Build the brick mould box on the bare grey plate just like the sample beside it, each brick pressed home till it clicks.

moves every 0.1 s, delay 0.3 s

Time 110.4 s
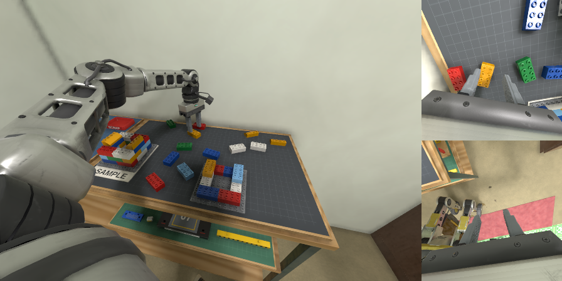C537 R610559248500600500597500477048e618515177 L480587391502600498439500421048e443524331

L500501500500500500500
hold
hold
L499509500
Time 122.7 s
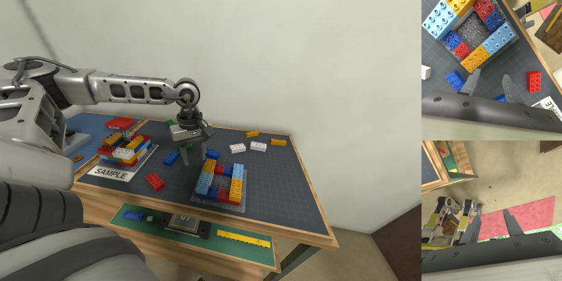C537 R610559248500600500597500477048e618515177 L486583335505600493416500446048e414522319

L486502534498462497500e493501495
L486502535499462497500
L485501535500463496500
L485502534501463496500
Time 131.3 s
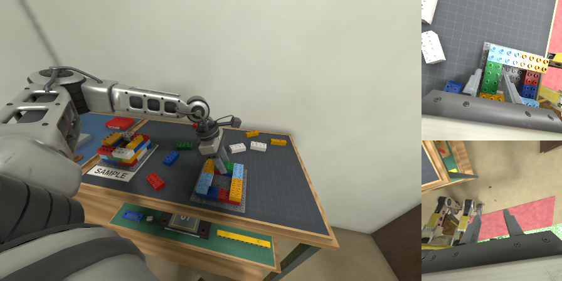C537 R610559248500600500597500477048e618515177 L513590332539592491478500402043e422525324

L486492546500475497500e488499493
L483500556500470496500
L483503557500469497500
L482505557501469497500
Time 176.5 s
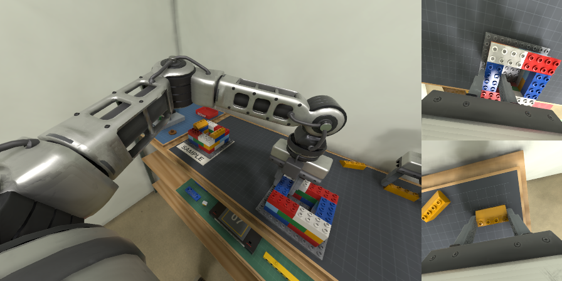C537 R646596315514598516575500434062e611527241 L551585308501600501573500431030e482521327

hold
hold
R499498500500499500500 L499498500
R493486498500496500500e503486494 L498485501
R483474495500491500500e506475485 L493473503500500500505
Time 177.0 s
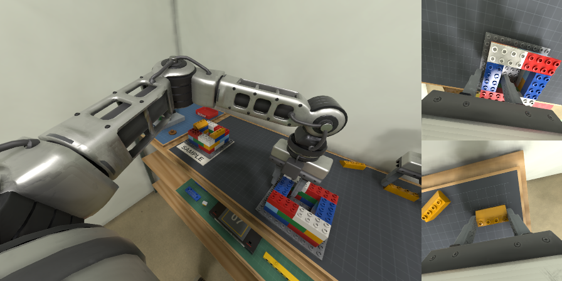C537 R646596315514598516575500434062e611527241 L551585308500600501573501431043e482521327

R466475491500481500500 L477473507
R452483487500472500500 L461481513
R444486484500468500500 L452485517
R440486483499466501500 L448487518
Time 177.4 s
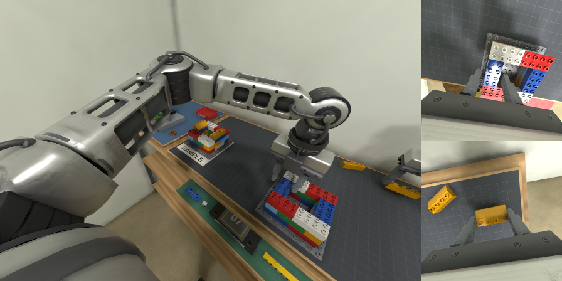C537 R641589313512598517582500442062e613519235 L548578309500600501573501431048e477517328

R438486483499466501500 L447488518e444496502
R438486483499465501500 L447488519
R438487482500465501500 L447488519
R438489482500465500500 L447488518
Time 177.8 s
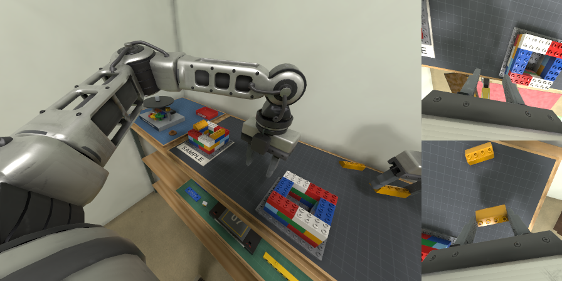C537 R616583306503598521599500488062e617512223 L527572316501600501573500431048e453515331

R438492482499465500500e496492502 L447487518
R438495482499465501500e495493507 L447487519
R448498485500470501500 L448488519499500501500
R462499489500478500500 L450488518
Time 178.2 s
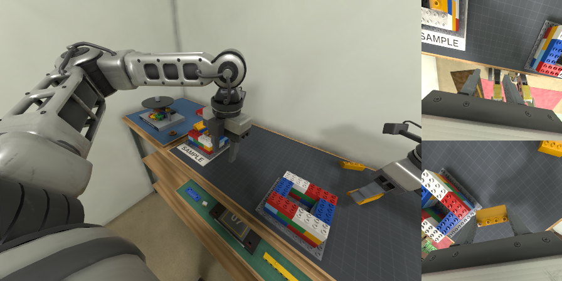C537 R589578298493598520592499539062e616509221 L503566324501600501573500431048e428518326

R479500494499488501500 L458490515
L469493511
R500500500 L484496506
hold
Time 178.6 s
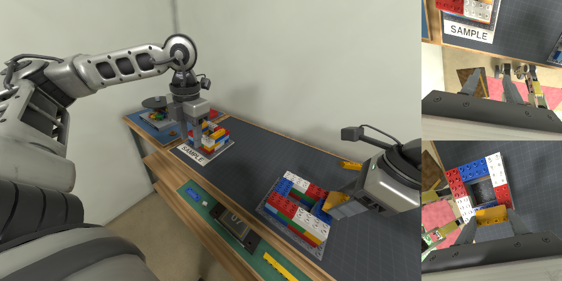C537 R569577292486598515570499572062e615508224 L481561332500600500573500431048e411523317

hold
hold
R500504501 L500500500
R500508501501500499500
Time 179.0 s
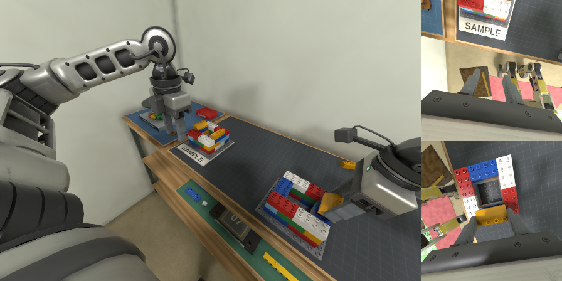C537 R569577291484598514569501573062e615508224 L475559334500600500573500431048e408524315

R500510500
R500509499
R500512499
R500516499
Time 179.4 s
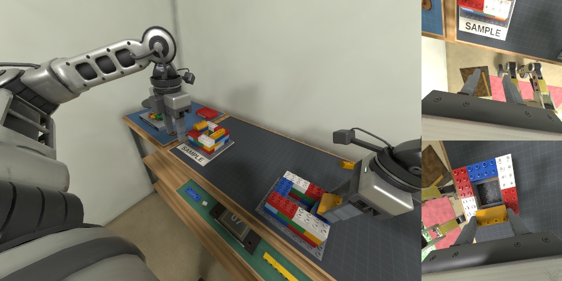C537 R569579292485598515569499573062e615509225 L475559334500600500573500431048e408524315

R500517499
R500514498498500500500
hold
hold
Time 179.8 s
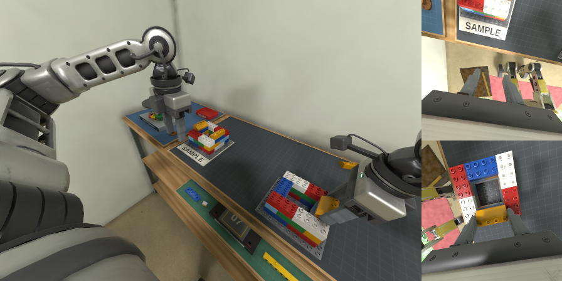C537 R569581292485598516569499573062e616510225 L475559334500600500573500431048e408525316

R500507499
R500502500499500500513
R500500500
hold
hold
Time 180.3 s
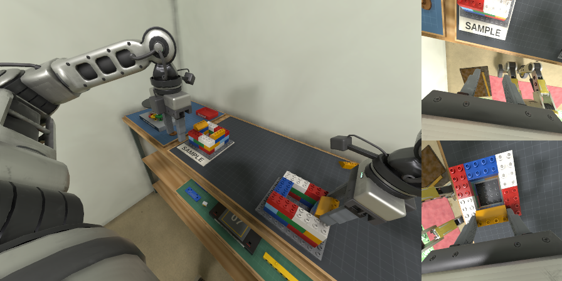C537 R569581292485598515569499573062e616510225 L475559334500600500573500431048e408524315

R500498500
R500490500
R500481500499500498473e495487499
R501477499494500494500
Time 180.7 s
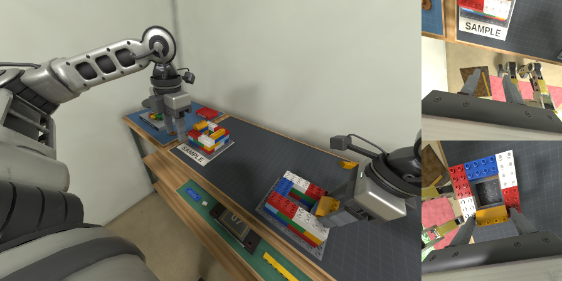C537 R569581292485598515569500573075e615510225 L475559334500600500573500431048e408524315

R502477498490500491500
R502484497491500491500
R502492498493500492500
R502497499
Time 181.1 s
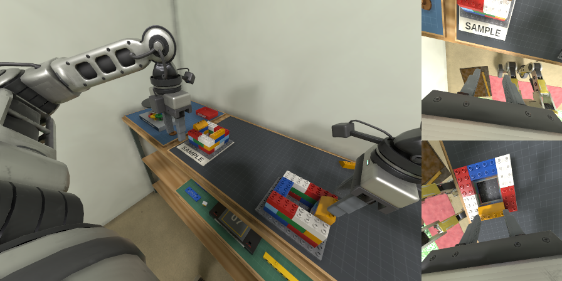C537 R569571291493599507569500573048e611503228 L475559334500600500573500431048e408524315

R500499500498500499500
hold
hold
B500500499
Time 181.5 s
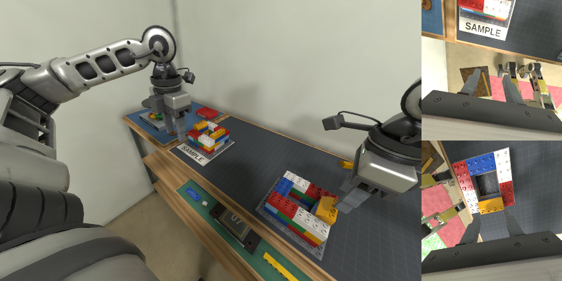C537 R570569291500600500569500573048e608501231 L475559334500600500573500431048e408524315

B500500494
B500500484
B500500471
R501500499 L501500500 B500500460
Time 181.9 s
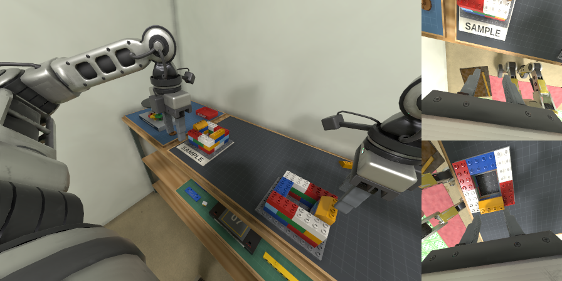C537 R570569291500600500569500573048e608501231 L475559334500600500573500431048e408524315

B500500450
L501500500 B500500442
R501500500 B500500435
B500500429
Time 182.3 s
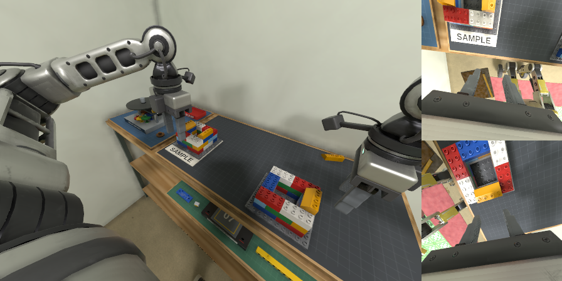C537 R570569290500600500569500573048e608501231 L475559334500600500573500431048e408524315

B500500425
L501500500 B500500424
B500500424
L500500500 B500500426
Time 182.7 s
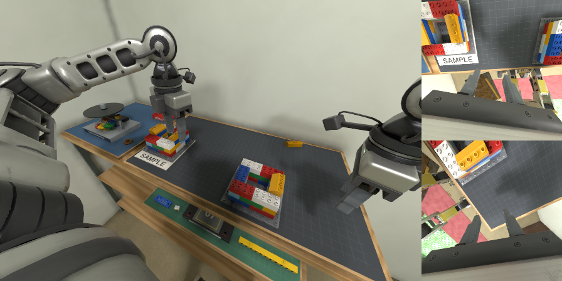C537 R570569290500600500569500573048e608501231 L475559334500600500573500431048e409524315

B500500430
B500500436
B500500443
B500500452
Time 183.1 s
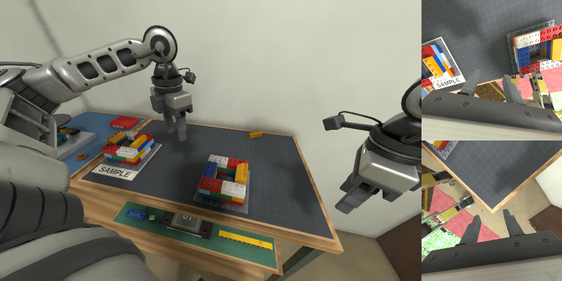C537 R570569290500600500569500573048e608501231 L475559334500600500573500431048e409524316

L499500500 B500500462
R499500500 B500500473
L499500500 B500500485
R499500501 L499500500
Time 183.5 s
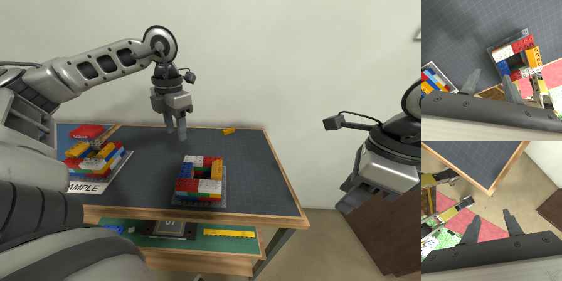C537 R570569290500600500569500573048e608501231 L475559334500600500573500431048e409524315

hold
hold
hold
L508506514502492499532
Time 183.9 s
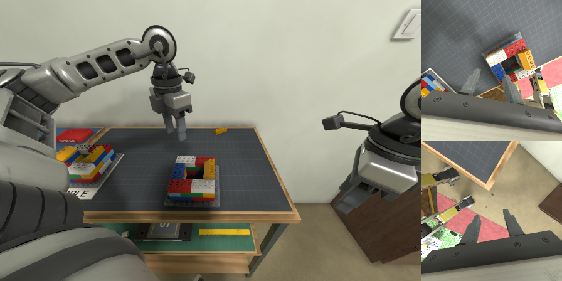C537 R570569291500600500569500573048e608501231 L475559334500600500573500431048e408524315

L517512529504484497500
L525517541506479496500
L528520547507475496500
L529521550508473496500
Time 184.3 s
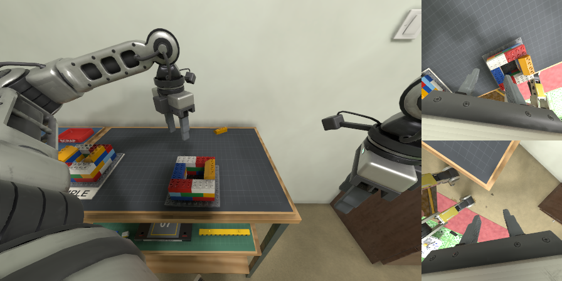C537 R570569291500600500569500573048e608501231 L478562340502600503580501440080e411524317

L529521551509472497500e532497517
L529521552510472498500e537497517
L529520552510473498500e543500517
L528521551510473499500e546504515
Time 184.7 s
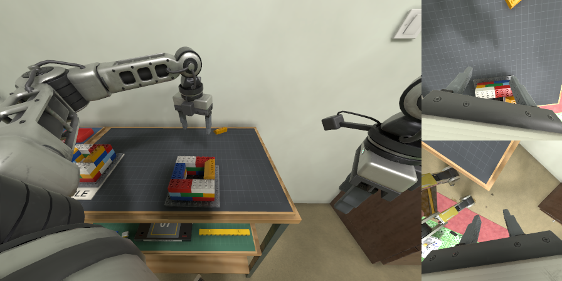C537 R570569291500600500569500573048e608501231 L491571361503599515597501476080e423524325

L527520550509473500500e553504513
L525518546509475501500e554508509
L523516542508477502500e557510504
L519515536507480502500
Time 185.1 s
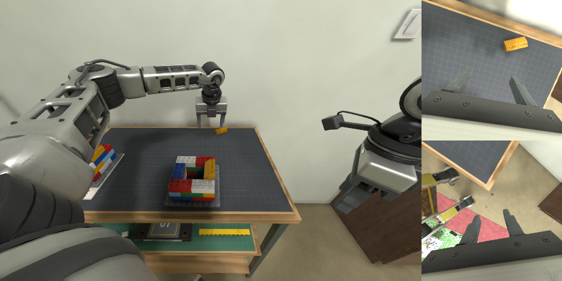C537 R570569291500600500569500573048e608501231 L502580384494596527599501517080e444525332

L516511530506484502500
L511507520504489501500
L505503508
hold
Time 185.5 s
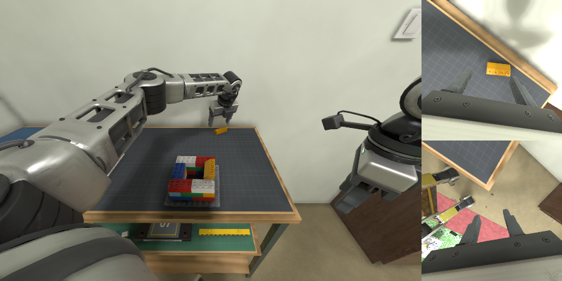C537 R570569291500600500569500573048e608501231 L510586400482593533589501546080e468529332

hold
hold
hold
hold
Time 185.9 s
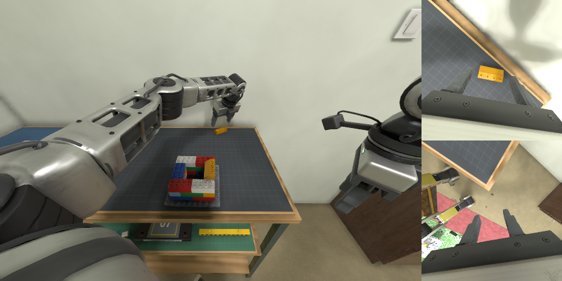C537 R570569291500600500569500573048e608501231 L512587402481592533587500550080e472531331

hold
L501503500506500504500
L500506501512500506500
L500510501510500505500
L499512501506500504500
L500515501504500502500
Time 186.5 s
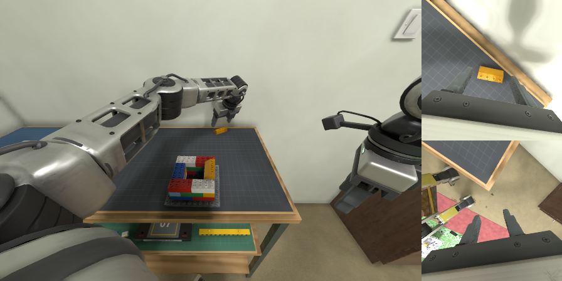C537 R570569291500600500569500573048e608501231 L512588402476588542587500549080e471531332

L500515500502500501500
L500511500
L500507500500500500460
L500503500500500500460
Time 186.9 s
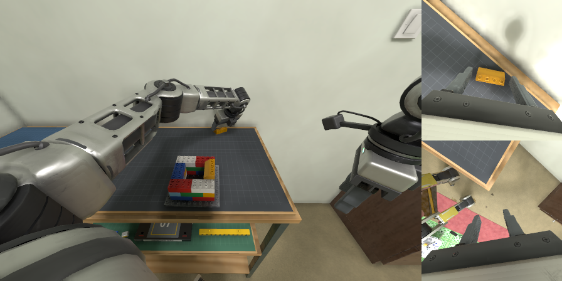C537 R570569291500600500569500573048e608501231 L511594402473584547587500550080e472533332

L500501500500500500460
L500501500500500500490
L500498499500501500490
L498487495500504500490
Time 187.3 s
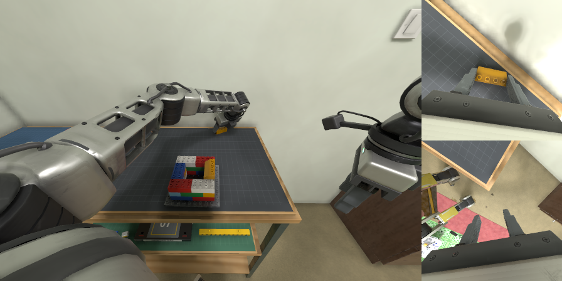C537 R570569291500600500569500573048e608501231 L512596402473584547587500550062e472534332

L495476491500508500500
L490478482500515500500
L487487474500521500500
L485492469499525500500
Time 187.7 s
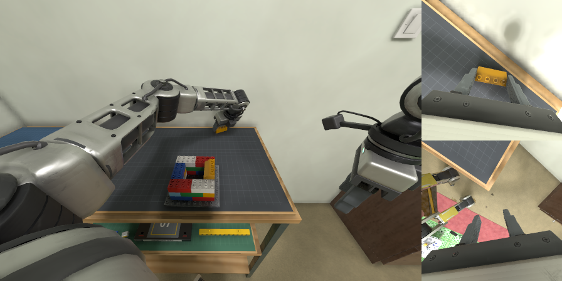C537 R570569291500600500569500573048e608501231 L511590400476584549590500544062e466530333

L484491463499530500500
L481490458499534500500
L480490454499535500500e435498479
L480490453499536500500e440503474
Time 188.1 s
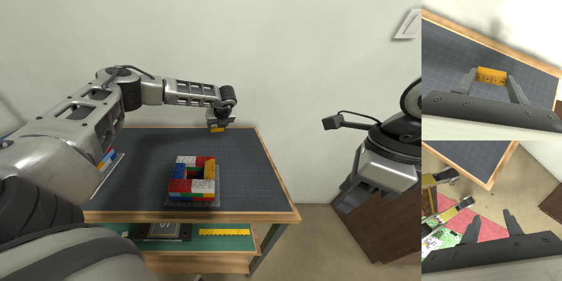C537 R570569291500600500569500573048e608501231 L504585387496584555600500507062e441525331

L480490453500536501500e443507469
L480490452500536500500
L480490452499536500500
L479490452499537500500
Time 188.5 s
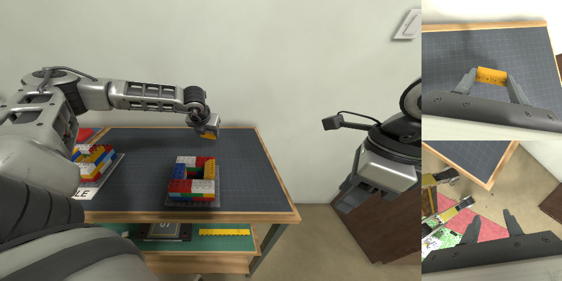C537 R570569291500600500569500573048e608501231 L496581366524584549589501455062e414526320

L478491451499537500500
L477492450499537500500
L477493450500536501500
L478494453500534501500e484519467
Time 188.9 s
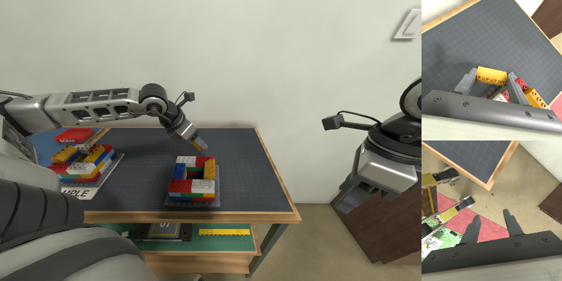C537 R570569291500600500569500573048e608501231 L487576345546584529553500415062e395535301

L482495463499528500500e490516476
L487497475499520500500
L493499488499510500500
hold
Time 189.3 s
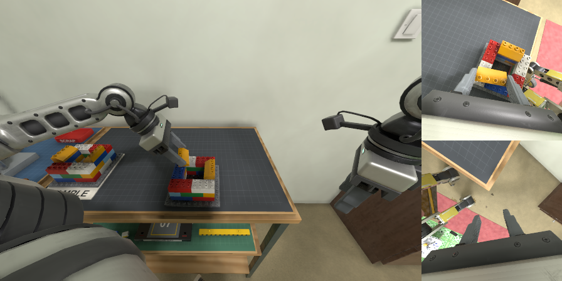C537 R570569291500600500569500573048e608501231 L478574325554584505507501400062e387543287

hold
hold
hold
L500501500
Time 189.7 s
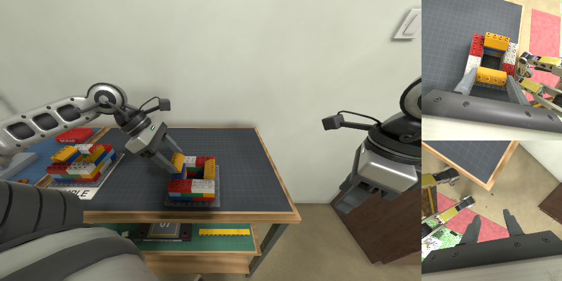C537 R570569291500600500569500573048e608501231 L476573322554584499498500400062e387544285

L499508500
L498515501
L498515501
L499511500500500501500
L500512499
L499515499
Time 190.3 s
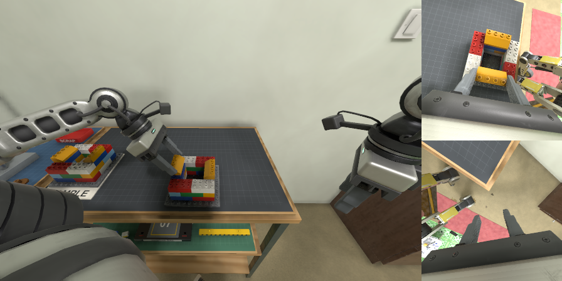C537 R570569291500600500569500573048e608501231 L476577322554584499499500400062e386544283

L499515499
hold
hold
hold
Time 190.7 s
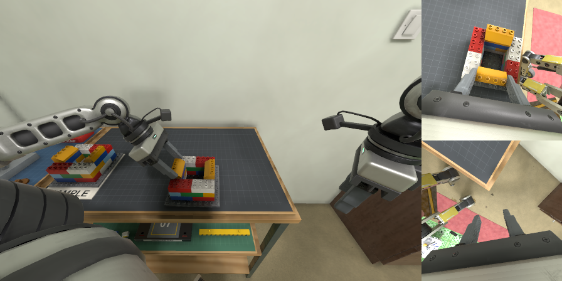C537 R570569291500600500569500573048e608501232 L476580322555583500498501400062e386544283

L500506499
L500501500499500502513
L500500500
hold
hold
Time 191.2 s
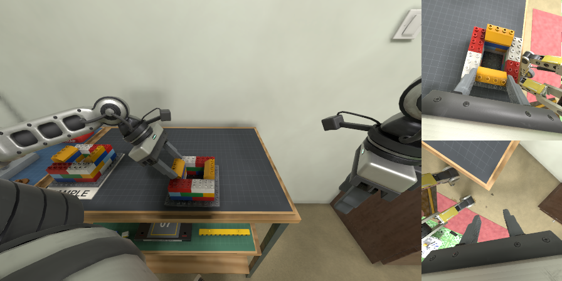C537 R570569291500600500569500573048e608501231 L476580322555584500498500400062e386544283

L500497500
L500485499500500501500e503502505
L499472499500500503485
L496470496501500513500
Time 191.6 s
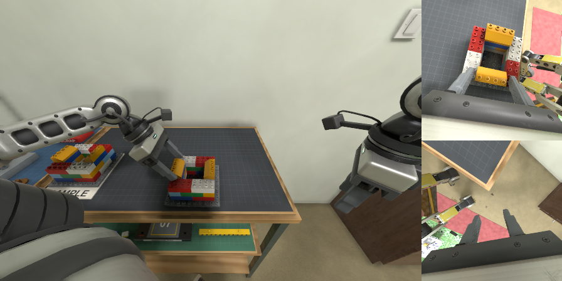C537 R570569291500600500569500573048e608501231 L476580322554584499499500400075e386544283

L493473493501500524500
L491475491501501529500
L491478492501501529500
L492483494501500524500
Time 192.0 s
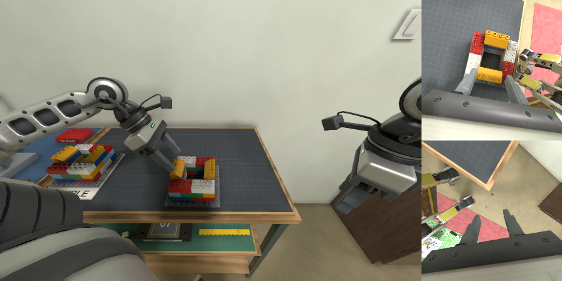C537 R570569291500600500569500573048e608501231 L474569320542591500499500400060e390539294

L495488495500500517500
L497494497500500508500
hold
L499500500
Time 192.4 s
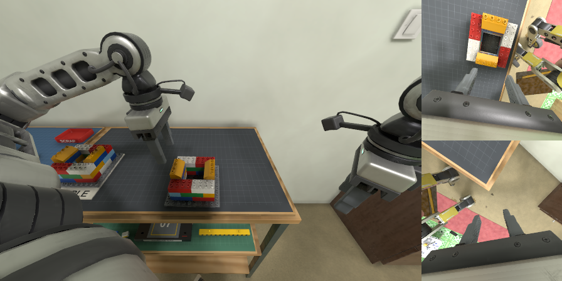C537 R570569291500600500569500573048e608501231 L471560317504600500498501400060e401527309

hold
hold
hold
hold
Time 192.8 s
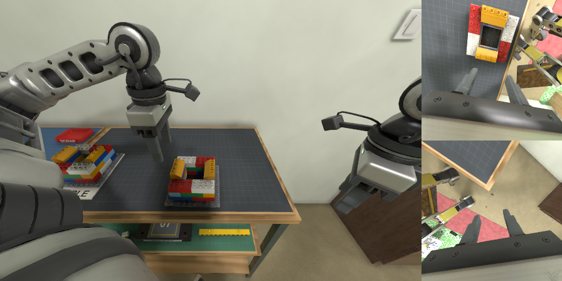C537 R570569291500600500569500573048e608501231 L470559317500600500498500400060e402526310

hold
hold
hold
hold
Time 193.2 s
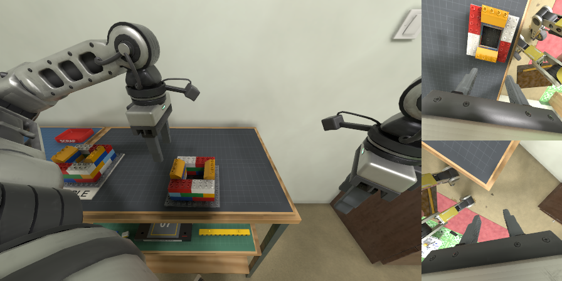C537 R570569291500600500569500573048e608501231 L470559317500600500498500400060e402526310

hold
hold
hold
hold
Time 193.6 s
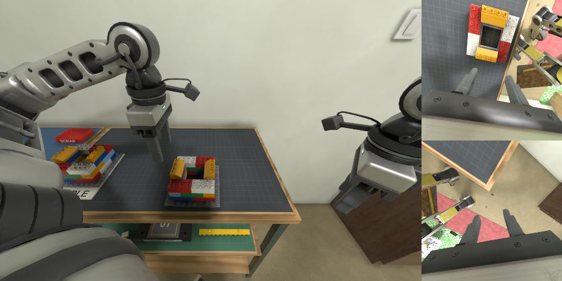C537 R570569291500600500569500573048e608501231 L470559317500600500498500400060e402526310

done
